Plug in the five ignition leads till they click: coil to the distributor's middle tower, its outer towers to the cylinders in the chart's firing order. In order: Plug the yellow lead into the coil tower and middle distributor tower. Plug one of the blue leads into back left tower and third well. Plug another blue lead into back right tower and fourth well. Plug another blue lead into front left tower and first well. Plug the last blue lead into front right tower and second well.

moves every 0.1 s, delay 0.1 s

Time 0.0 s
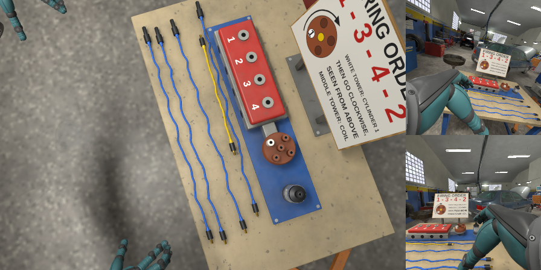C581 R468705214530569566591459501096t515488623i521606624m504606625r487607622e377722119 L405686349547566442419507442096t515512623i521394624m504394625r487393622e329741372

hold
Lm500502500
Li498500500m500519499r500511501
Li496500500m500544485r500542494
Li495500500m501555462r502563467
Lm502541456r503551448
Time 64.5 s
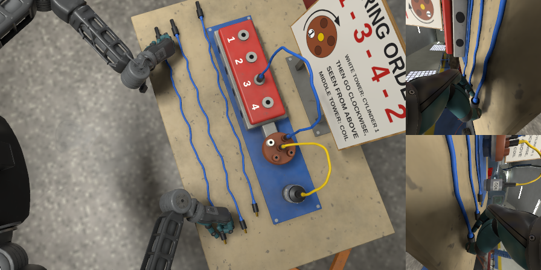C581 R520772212525562426595499532016t515525624i515568625m506544575r490540566e456705161 L466771375476564574405501469019t515477624i515429625m506457574r490460566e387714388

hold
Rt500505500i500495500 Lt500496500i500505500
hold
Ri500495500 Li500505500
Rt500504500i500495500 Lt500497500i500505500
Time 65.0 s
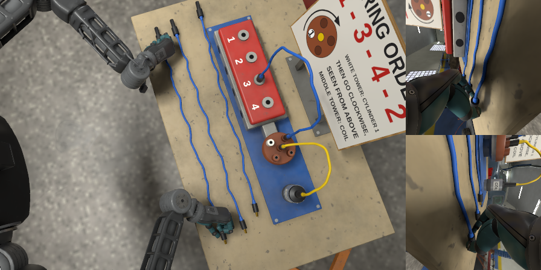C581 R520772211525562426595499532009t515530624i515563625m506544574r490540566e456705161 L466771375477564574405501469012t515473624i516434626m506457574r490460566e387714388

Rt500504500i500495500 Lt500497500i500505500
Rt500504500i501495500 Lt500497500i500505500
Rt501504498i501494498 Lt500499500
Rt502515495i503484494m500500497r500500497 Lt500491498i501510497m500500499r500500499
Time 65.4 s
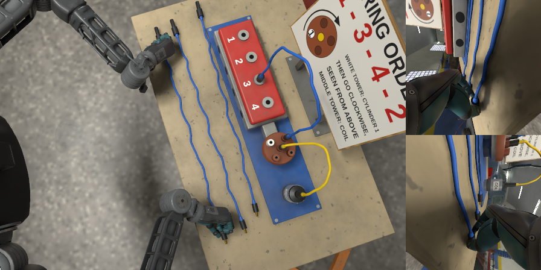C581 R520772212525562426595499532006t515531625i516561626m506544574r490540566e456705161 L466771375477564574405501469010t515472624i515437626m506457574r490460566e387714388

Rt503525490i504476489 Lt502480493i503520492m500500497r500500497
Rt503528489i505475488m500500497r500500497 Lt503472489i505526488
Ri503475488m500500497r500500497 Lm500500497r500500497
Ri502475488m500500497 Lt503473490i505526489m500500497r500500497
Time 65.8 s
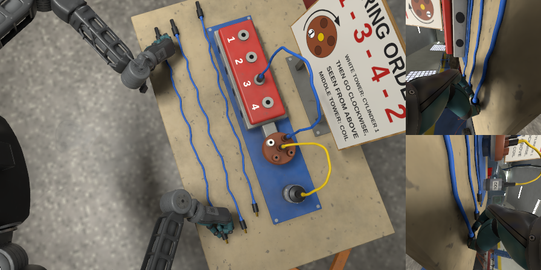C581 R520772211525562426595499532004t514533624i516559625m506544570r490540562e456705161 L466771375476563574405501469006t515469624i515439625m506456571r490460562e387714388

Rt505527489m500500497r500500497 Lm500500497
Rm500500497r500501497 Lm500500497r500500497
hold
Rm500500497r500501497 Li505526488m500500497r500499497
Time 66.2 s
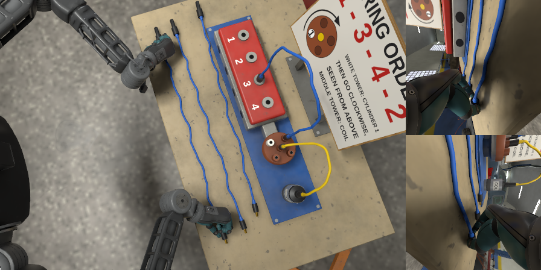C581 R520772211525562426595499532004t514533624i517559625m506544567r490541559e456705161 L466771375477564574405501469007t515470624i515439625m506456567r490460559e387714388

hold
Rm500500497r500501498 Lm500500497r500499498
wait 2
R500490500503500500500t505527489m500501499r500501499 L500489500497499498500m500499498r500499499
R500477500507501501500 L500477500493498495500
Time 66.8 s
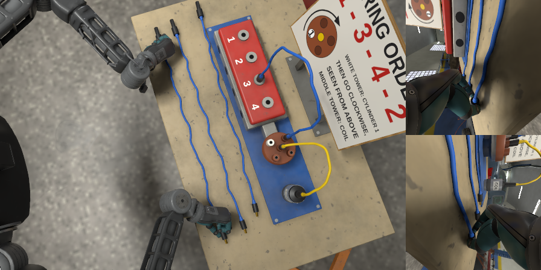C581 R520770211525563427595499532004t515533624i517559625m506544563r490543556e456704160 L466770375477565573405502468007t515470624i516439625m506456564r490458556e387713388

R501465502512503502500 L503465496490496493500e494485507
R501458505516504504500 L505460491487494493500e497485505
R501455508517505505500 L509457485486492492500e503487501
R501456510517505505500 L510458481485492492500e507489498
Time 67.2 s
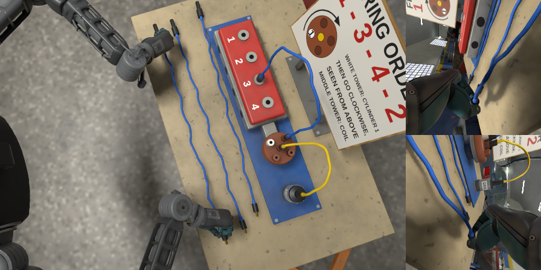C581 R520757213520576438596497527004t515533624i517559625m506545563r490543555e452698154 L468756372479577561408505462007t515470624i516439625m506455563r490457556e385708391

R500459512517506506500 L510459478485492493500e510490496
R500460513517506506500 L511461477485492493500e512492494
R500463514517506506500 L512464475485492493500e513493493
R500467515517506505500 L513468472485492492500e516495490
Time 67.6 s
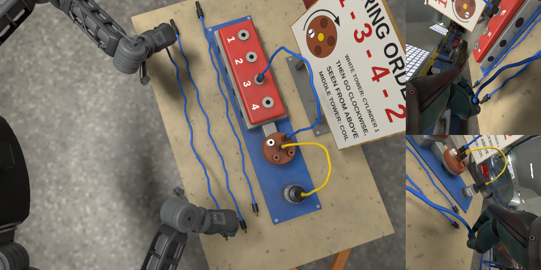C581 R520738220507592461598500518004t515533624i517559625m506545563r490543555e451693153 L473738361484591537414506448007t515470624i516440625m506455563r490457556e390704388

R499473517517506505500 L514472470485492492500e518496488
R499476518517505505500 L515476467485492492500
R499478519517505505500 L515478466485492492500
R499479520518505505500 L516480465485492491500
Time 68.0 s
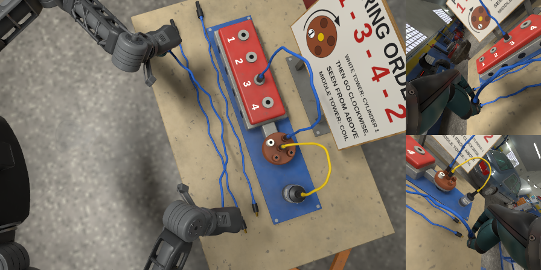C581 R519728229498599484599504511004t515533624i517559625m506545563r490543555e452691154 L480728346492599515422503438007t515470624i516439625m506455563r490457556e398703383

R498482520518505505500 L516482465485492491500
R498486520517505505500t505527489 L516485464485493492500
R498490520517506505500 L515488463485493492500e516503483
R498494520518506505500 L516492462485492491500e515503483
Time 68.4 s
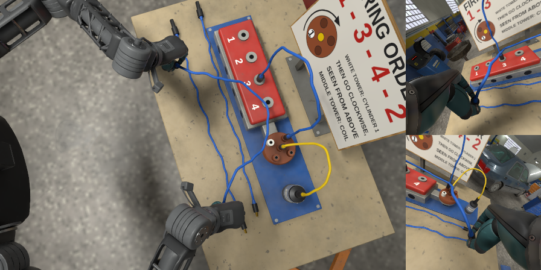C581 R518722237491599507599509505004t517533624i516559625m506545563r490543555e452691155 L486722332502600495428498430007t515470624i516439625m506455563r490457556e405705375

R498496521518505505500 L517495461485492491500
R498498521518505505500 L517498461485493491500
R499498522517505504500 L516498461485493491500
R500499521517505504500 L517498462485492492500
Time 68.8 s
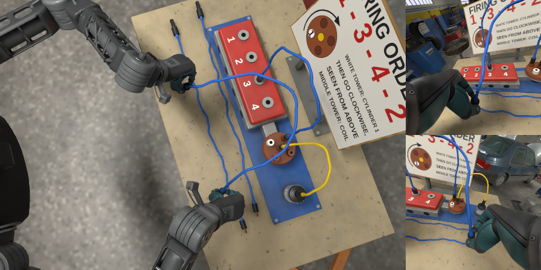C581 R517720247485593533599516501004t518533624i516559625m506545563r490543555e453693155 L494720315517595475436491424007t515470624i516439625m506455563r490457556e411708367

R505499520515505504500 L519499465486493492500
R511499518512504503500 L521499471488494493500e510506482
R516500515507502502500e508500511 L522499483492496495500e508499487
R520500511t500527489i504475489 L522499495496498497500e506496491
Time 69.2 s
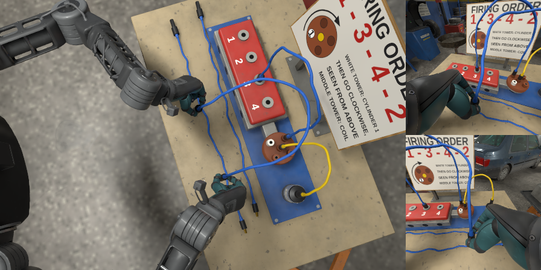C581 R519719256482584551598522498004t519533624i516559625m506545563r490543555e455695158 L503719301529587460442482420007t515470624i516439625m506455563r490457556e416710359

R521499508501500500500 L522500503e505497492
R521501507 L522500506
R521501506501500499500 L521500507
R522502507501500498500 L521500507500500499500
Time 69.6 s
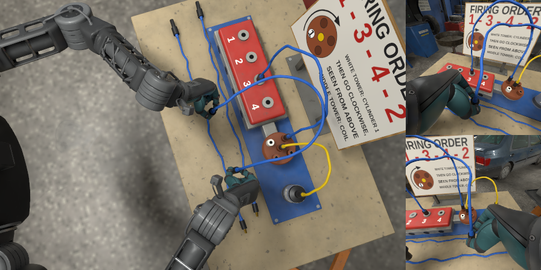C581 R528719260482583553597522499004t517534624i516560625m506545563r490543555e458695164 L512719302531585458443481420007t515470624i516439625m506455563r490457556e418709356

R526505508501500497500 L521502507500500498500
R531509510501500496500t501525489i505473487 L523504508501500497500
R538514513502500493500 L533508510501500496500
R544516515502501491500 L543511514502499494500
